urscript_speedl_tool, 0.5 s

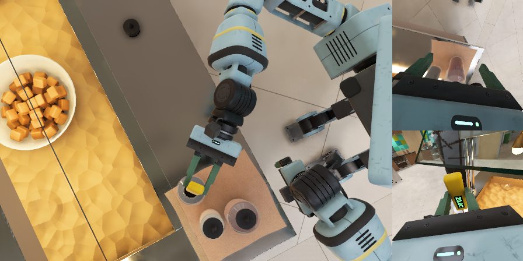R -6 908 -8, -40 20 -89, -92 -5 40, 33. L 225 1007 -11, 0 100 0, 46 0 -89, 110. Camera 1259, -1 99 12, 100 1 0

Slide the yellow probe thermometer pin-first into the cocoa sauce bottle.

speedl(in_tool([-0.117, 0.007, 0.042, 0.03, -0.12, 0.09]), a=5) # right
rq_move(253) # right
speedl(in_tool([0.000, 0.000, 0.000, 0.00, 0.00, 0.00]), a=5) # left
rq_move(0) # left
